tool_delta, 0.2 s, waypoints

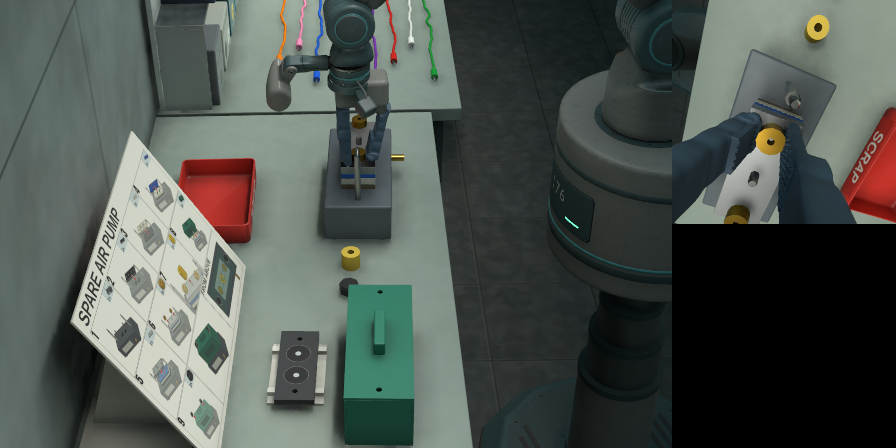R 0 1015 1529, 0 100 0, -100 0 -6, 23. Camera 1146, -1 60 80, 100 2 0

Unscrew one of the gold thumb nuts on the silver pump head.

R506499500501501444477
